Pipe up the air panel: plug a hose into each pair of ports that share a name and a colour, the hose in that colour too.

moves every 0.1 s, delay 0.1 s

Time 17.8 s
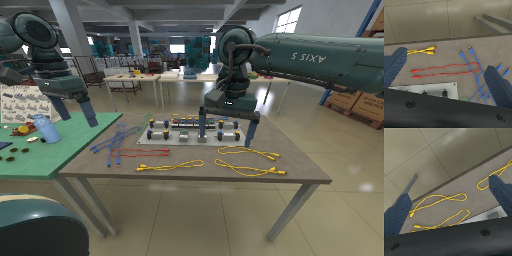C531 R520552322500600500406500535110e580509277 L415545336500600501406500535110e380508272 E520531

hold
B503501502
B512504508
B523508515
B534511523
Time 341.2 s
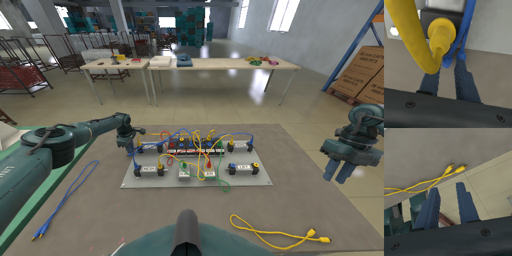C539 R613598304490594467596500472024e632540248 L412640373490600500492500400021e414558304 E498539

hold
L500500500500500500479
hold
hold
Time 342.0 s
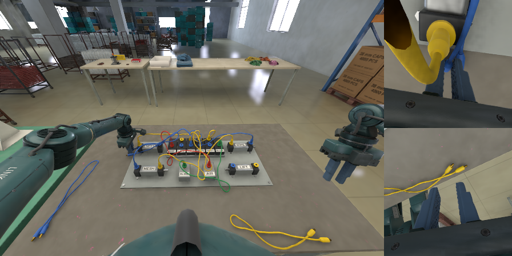C539 R613598304490594467596500472024e632540248 L412641373490600501492500400012e414558304 E498539

L500487500
L501473499e485477499
L503461498e482468497
L506454496
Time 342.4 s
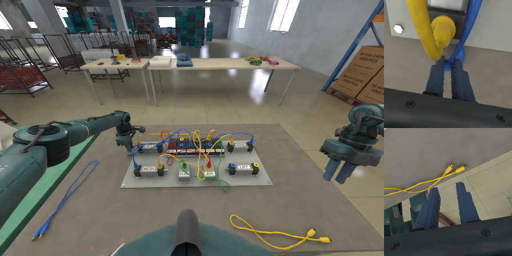C539 R613598304490594467596500472024e632540248 L412633373490599501492500400012e409549303 E498539

L510451494
L514452491500499498500
L520455487499496494500
L526459484499493489500e484478490
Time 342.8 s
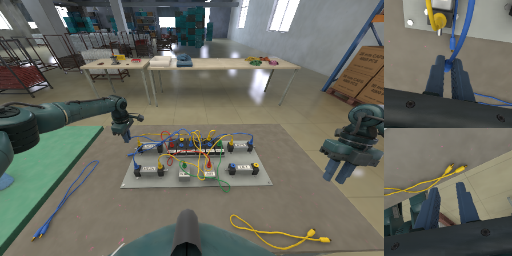C539 R613598304490594467596500472024e632540248 L417612370492600501494501400012e401537299 E498539

L534465482500491486500e483480487
L541473480500490485500
L546484481500490484500
L548493484501491484500
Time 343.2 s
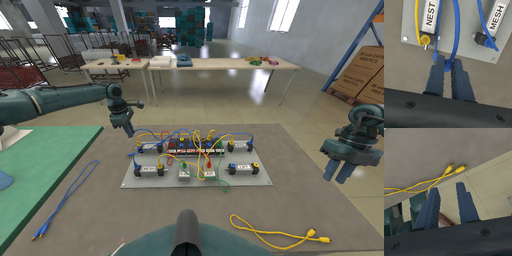C539 R613598304490594467596500472024e632540248 L433598362512599501507500400012e394531294 E498539

L551498488502490485500
L551499493502490485500e499503499
L550500498503491485500
L549502502504491485500
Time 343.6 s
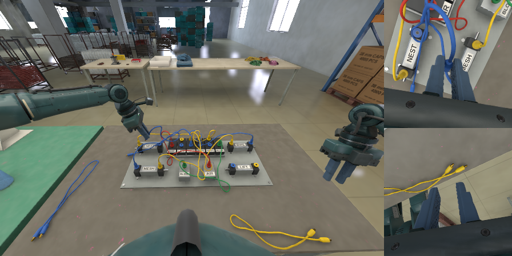C539 R613598304490594467596500472024e632540248 L455597357534594507522500402012e393533294 E498539

L547505507505490485500
L544509510505490485500
L539514511506490485500e507515506
L532519511506491486500e506517504
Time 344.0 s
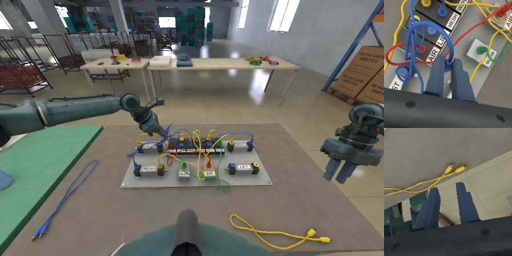C539 R613598304490594467596500472024e632540248 L475599360551583519536500407012e396539296 E498539

L525523509506491487500e504520502
L517525507506491488500e502520500
L510524504506493490500e500519498
L504521502505495492500e499514498
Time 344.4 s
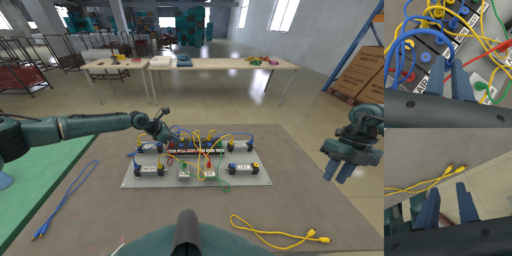C539 R613598304490594467596500472024e632540248 L485610364563570534548499412012e398548297 E498539

L501513500e499509498
L500504500501499499500
hold
hold
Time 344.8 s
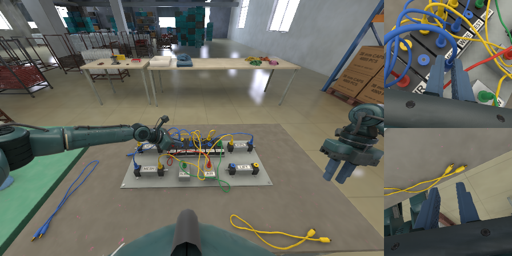C539 R613598304490594467596500472024e632540248 L485614364565565539551500414012e398550297 E498539

L500491504
L500484509
L500484517
L500491523
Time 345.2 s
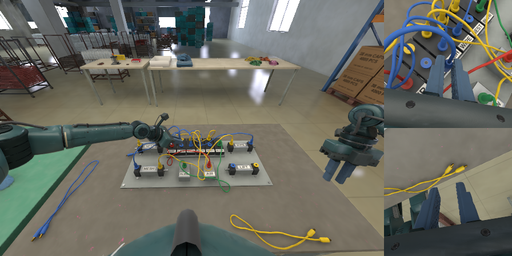C539 R613598304490594467596500472024e632540248 L485610367565565539551500414012e399549297 E498539

L500506522
L499519517
L499525509
L500522503
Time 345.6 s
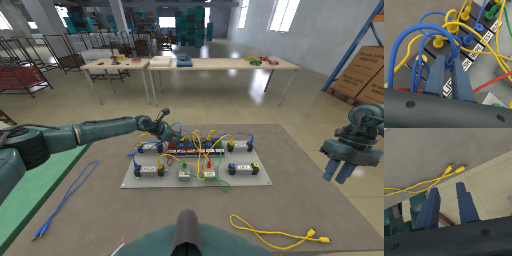C539 R613598304490594467596500472024e632540248 L485614375565566538551500414012e404556299 E498539

L500518501
L500513500
L500509500
L500506500
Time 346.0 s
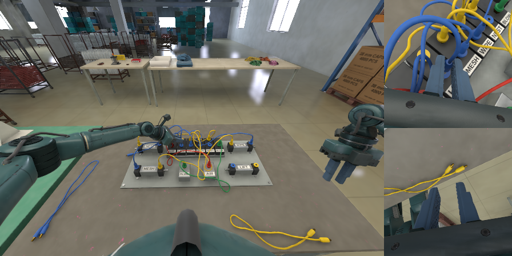C539 R613598304490594467596500472024e632540248 L485621375565566538551500414012e405561299 E498539

L500505500
L500506500
L500509500
L500512499
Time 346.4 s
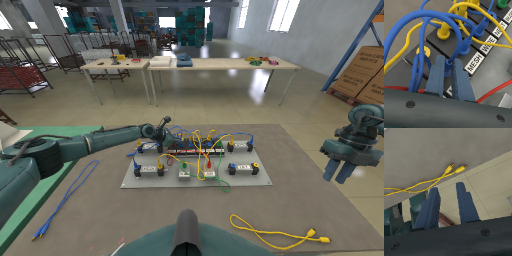C539 R613598305490594467596500472024e632540248 L485623376565565539551500414012e406562299 E498539

L500513500
hold
hold
hold
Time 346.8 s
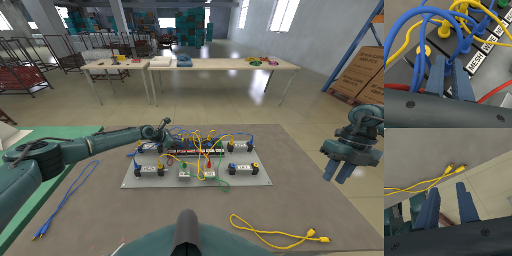C539 R613598305490594468596500472024e632540249 L485624376566565539551500414012e406563299 E498539

hold
L501513500
L501518500
L501522500
L500525500
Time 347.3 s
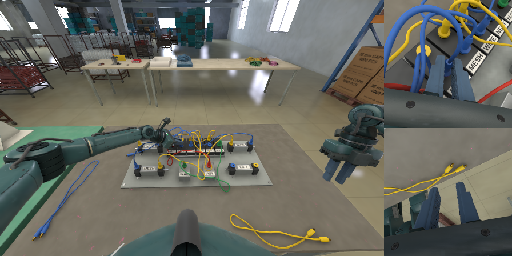C539 R613598305490594468596500472024e632540249 L485625376566564539551500414012e407565299 E498539

L500521500498500503500
L501521501496500505500e510498506
L501522501495500508500
L501520501495500508500
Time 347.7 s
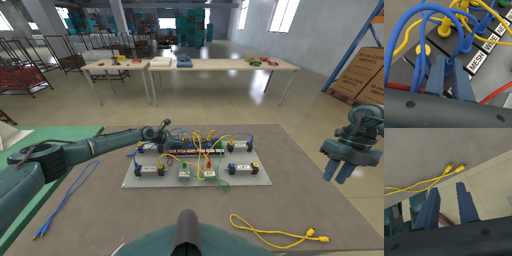C539 R613598305491594468596500472024e632541249 L485625377565565539551500414012e408563300 E498539

L500513501497500503500
L499505500500500499500
L499501500501500498500
L500498500501500498500
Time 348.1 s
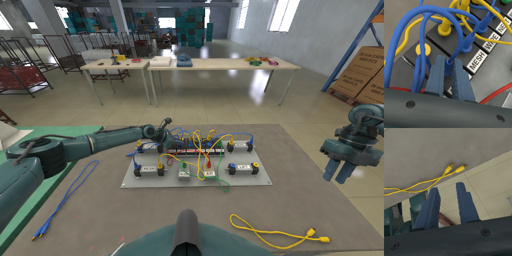C539 R613598304490594467596500472024e632540248 L485625376565566538551500414012e406562299 E498539

L500497500
hold
hold
L500499501500500500500
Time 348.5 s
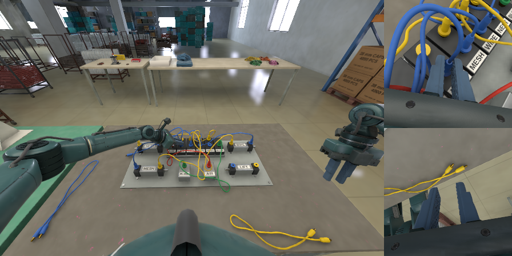C539 R613598304490594467596500472024e632540248 L485625375565565539551500414012e406563298 E498539

L500501501500500500513
hold
L500502500
hold
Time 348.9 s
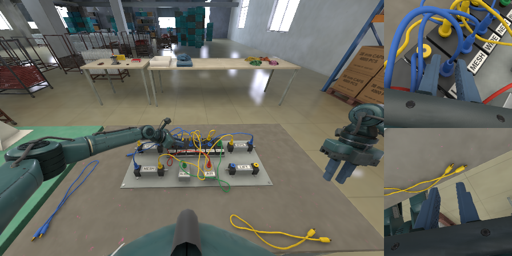C539 R613598304490594467596500472024e632540248 L485625376565565539551500414024e407563299 E498539

L500501499
L498497498
L495492497
L491490496
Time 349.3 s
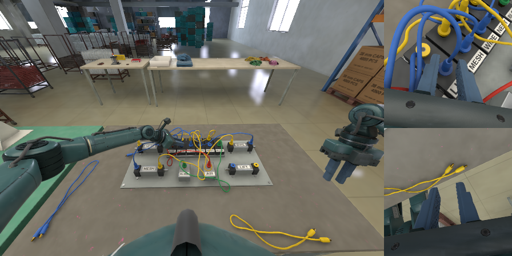C539 R613598304490594467596500472024e632540248 L484623375565565539551500414025e405562298 E498539

L489489494
L485487491
L483483490499500501497
L485475493497503505500
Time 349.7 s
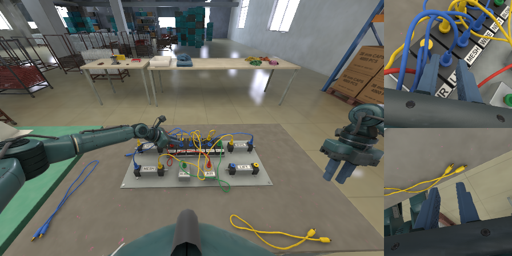C539 R613598304490594467596500472024e632540248 L478617372565566539551500414022e398557295 E498539

L489469497495506510500e497469504
L485468500493508513500e502469506
L478471499493508514500e502473505
L470477498493508514500e501479503
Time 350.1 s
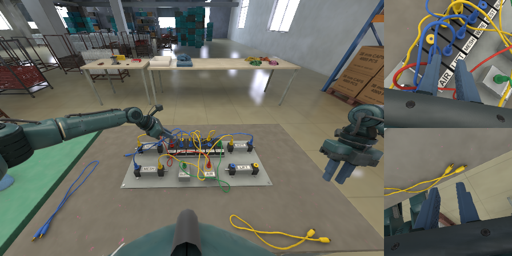C539 R613598304490594467596500472024e632540248 L471604371556579526542500409022e397545297 E498539

L464484498494508514500e500482501
L459490498494509514500e500485501
L455496498494509514500e501488500
L454500497495508514500e500490500
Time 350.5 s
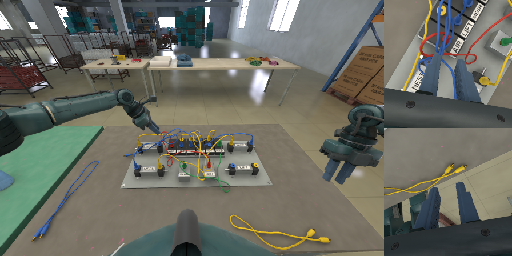C539 R613598304490594467596500472024e632540248 L453600370540591512530500405022e397539297 E498539

L453500497496508515500
L452501497496508516500
L453504497497508515500
L457511498497508515500
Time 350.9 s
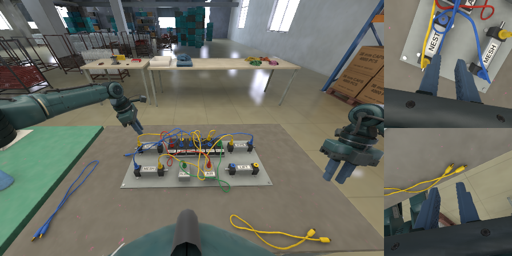C539 R613598304490594467596500472024e632540248 L433600368520598504518500402022e397536297 E498539

L459518498498508516500
L466528498498509516500
L472536498498508515500e508510505
L480540499499507513500e510510507
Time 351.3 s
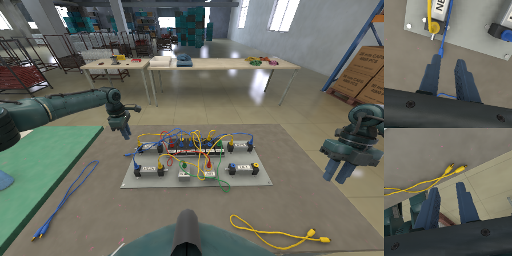C539 R613598304491594467596500472024e632540248 L418611368497600499506499400022e399538298 E498539

L487539500500506511500
L494534500500505508500
L497528499500503506500
L500515500501502504500
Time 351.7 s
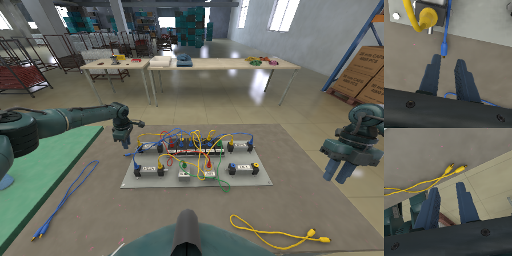C539 R613598304490594467596500472024e632540248 L414626367484599500498499400022e403544301 E498539

L500504500
hold
hold
L497507502500499502500
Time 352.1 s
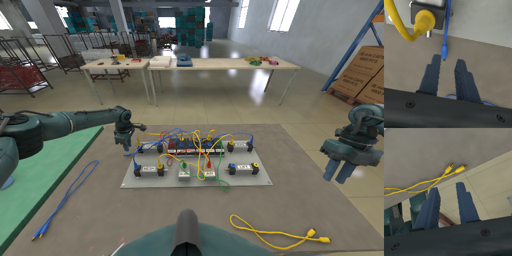C539 R613598304490594467596500472024e632540248 L414628367482598500498500400022e404545301 E498539

L494515503500497505500
L492521502499496509500
L490523502500496510500
L491523501500497508500
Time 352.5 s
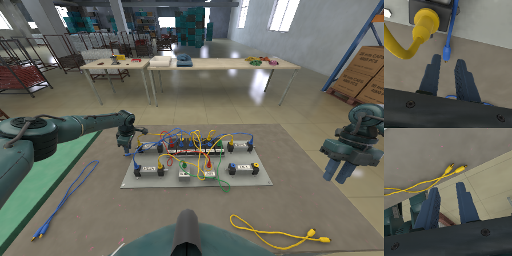C539 R613598304490594467596500472024e632540248 L410636368472596499503500400022e410551303 E498539

L492520501500498505500
L494517500
L495513500
L497507500
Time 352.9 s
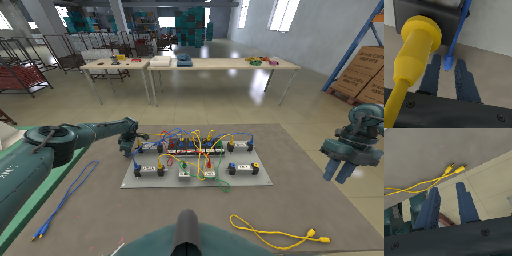C539 R613598304490594467596500472024e632540248 L407643369467595498505499400022e414557304 E498539

hold
hold
L500500500500500500479
hold
hold
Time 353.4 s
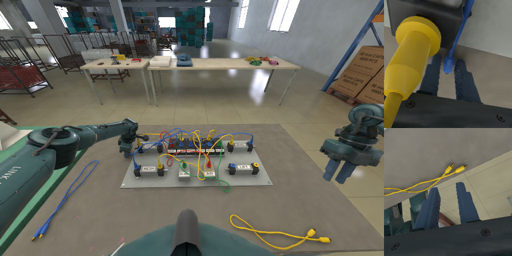C539 R613598304490594467596500472024e632540248 L407644369467595498505500400013e415557304 E498539

hold
L499500499
L494499497500504500500
L486499494500508500500
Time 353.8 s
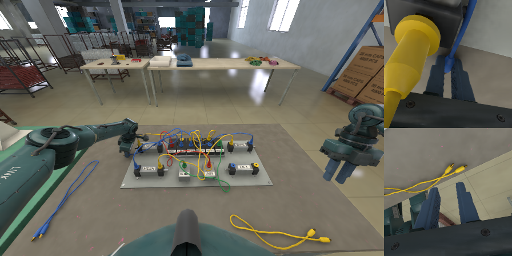C539 R613598304490594467596500472024e632540248 L406644368467595499503500400011e413557303 E498539

L479499493500511500500e477488491
L476499493500513500500
L477499494500513500500
L478500496500513500500
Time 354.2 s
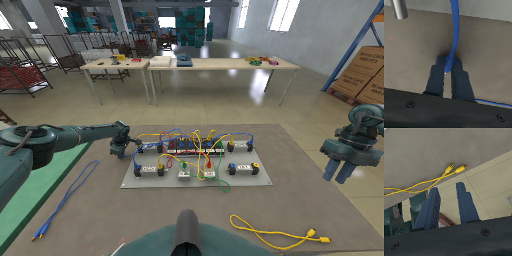C539 R613598304490594467596500472024e632540248 L397643365468594505484500401011e403553299 E498539

L480501497500511500500
L484501498500508500500
L493501499500504500500
L500501499499501500510
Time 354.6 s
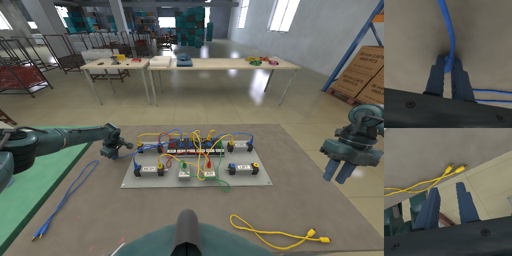C539 R613598304490594467596500472024e632540248 L391644365469595509472500404011e398552296 E498539

L501501500499500500507
L500501500500500500500
hold
L501500500500500501500
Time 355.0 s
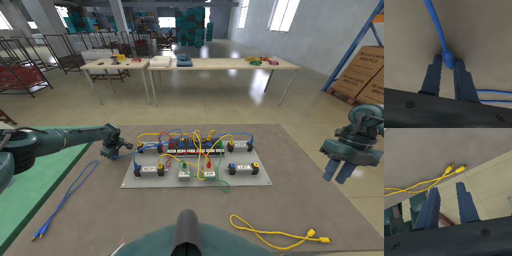C539 R613598304490594467596500472024e632540248 L391644364469595509472500404018e398552297 E498539

L501499500502500505500
L502498500503500510500e502500501
L502498500504500513500
L502499500504500515500
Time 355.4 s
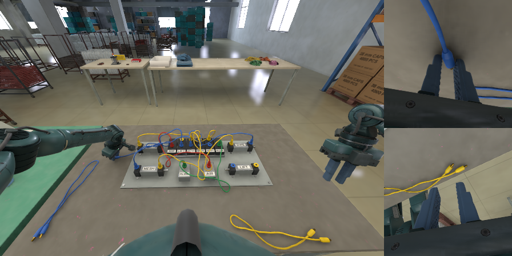C539 R613598304490594467596500472024e632540248 L392643364457590512472500404018e399552297 E498539

L502499500504500514500e508506504
L502500500504500512500
L501501499503500510500
L502501500502500508500e506506501
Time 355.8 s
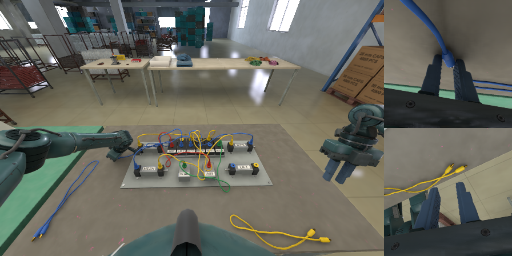C539 R613598304490594467596500472024e632540248 L392643364441579517472500404018e403555299 E498539

L501501500501500504500
hold
hold
L505500500500497500500
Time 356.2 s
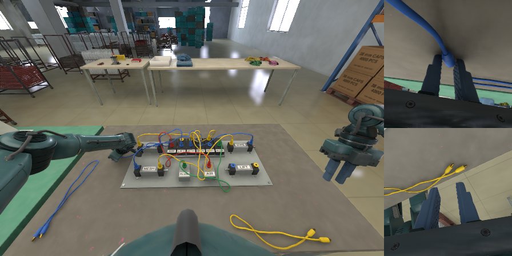C539 R613598304490594467596500472024e632540248 L392643364438577518472500404018e404556299 E498539

L509499500500494500500
L510500501500492500500
L508502500499492500500
L505502500
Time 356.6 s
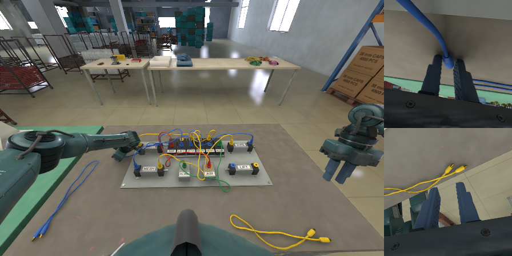C539 R613598304490594467596500472024e632540248 L396643364436576511483500401018e409558301 E498539

L503501500500499499500
hold
L501501500500500500482
hold
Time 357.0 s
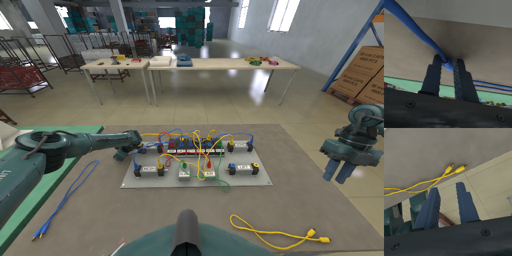C539 R613598304490594467596500472024e632540248 L396643364436576510484500401016e409558301 E498539

hold
hold
hold
hold
L500497499499500494500
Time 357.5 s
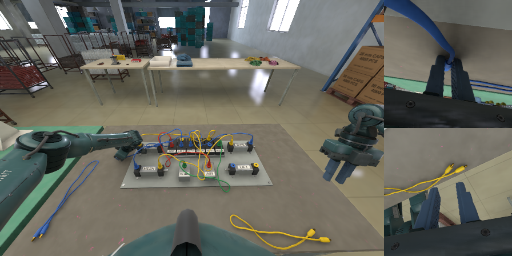C539 R613598304490594467596500472024e632540248 L397643364436576510484500401011e410558302 E498539

L500492499498500487500
L500487500497500484500
L502485500497500483500
L503484500497500483500
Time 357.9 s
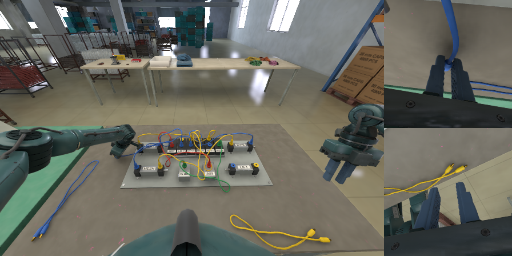C539 R613598304490594467596500472024e632540248 L397638364454589507484500401011e401554298 E498539

L502484500497500483500
L502478500498500484500
L502471500498499486500e486484492
L504461500498499489500e488480493
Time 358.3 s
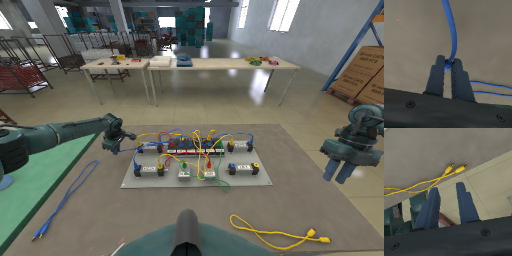C539 R613598304490594467596500472024e632540248 L398629364476597504484500401011e394549294 E498539

L507454499498498491500e489478492
L513452497498497491500
L519454496498497490500
L528459495499497488500
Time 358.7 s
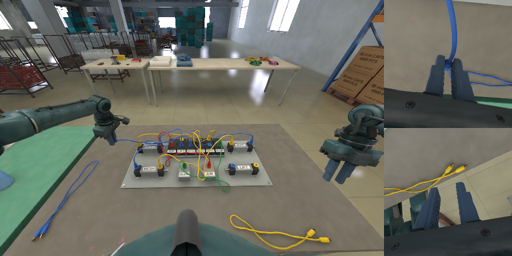C539 R613598304490594467596500472024e632540248 L404609363490600501488500401011e390540291 E498539

L537465493499497487500
L544476491498497487500
L550487490498497487500e501497500
L552496490499497487500e502499502
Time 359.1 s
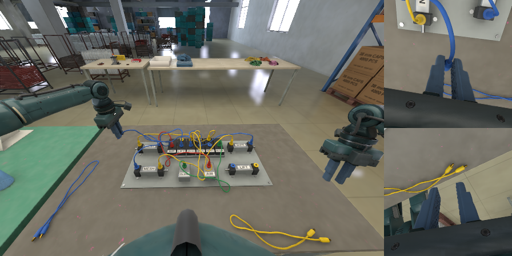C539 R613598304490594467596500472024e632540248 L422597359510600499492500400011e389537290 E498539

L553499489499497487500
L554500489499497488500
L553500490500497489500
L553501490500497488500
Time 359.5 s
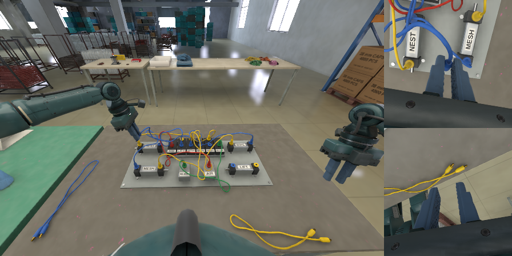C539 R613598304490594467596500472024e632540248 L445597355527596499496500400011e390539292 E498539

L553501489500497488500e505506504
L552501489500497488500e507504506
L551501490500497488500
L549501490500497488500
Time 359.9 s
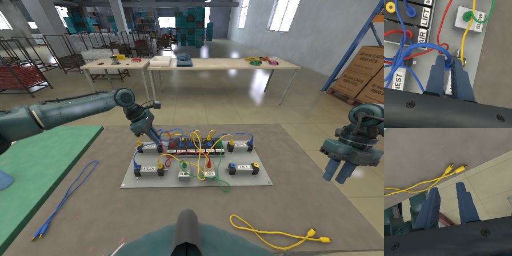C539 R613598304491594467596500472024e632540248 L468597350544590500501500400011e394542294 E498539

L545501491500498489500
L538502492501498490500
L529502495501498492500
L516501497500499495500
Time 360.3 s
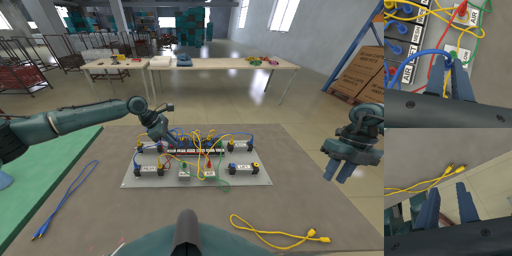C539 R613598304490594467596500472024e632540248 L485597346556583502504500400011e397546297 E498539

L504500499
hold
hold
hold
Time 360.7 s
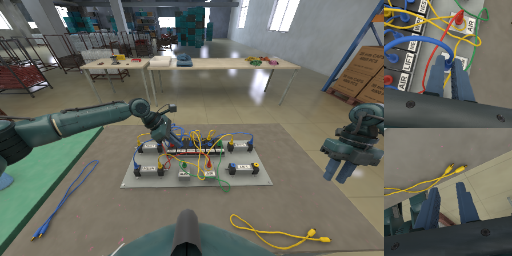C539 R613598304490594467596500472024e632540248 L486597346558582502505499400011e397547297 E498539

L501500500
L509501499500502499500
L520502498500504498500
L529503496500505496500
L534503495500506495500e520506511
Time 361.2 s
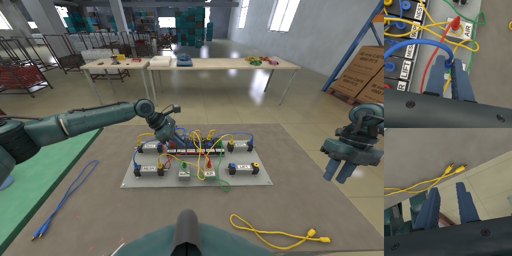C539 R613598304490594467596500472024e632540248 L494598345560580499500499400011e402549299 E498539

L535504495500507495500
L536504495500507495500
L536504494500507495500
L535502495500506495500
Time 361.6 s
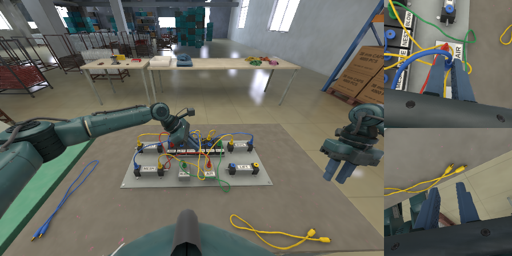C539 R613598304491594467596500472024e632540248 L509600343565575492489499401011e412553304 E498539

L533502495500506496500
L530503495500506496500
L525502496500505496500
L519501497500503497500
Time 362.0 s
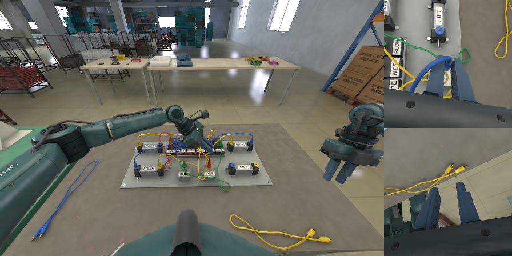C539 R613598304490594467596500472024e632540248 L522601340569571486480500402011e422557306 E498539

L510501499
L503501500e502497501
L500500500500501500500
hold
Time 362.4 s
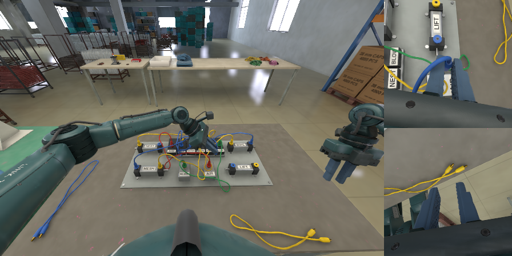C539 R613598304490594467596500472024e632540248 L525602340570570485479500402011e425557307 E498539

hold
L509501496
L519503493
L526508490
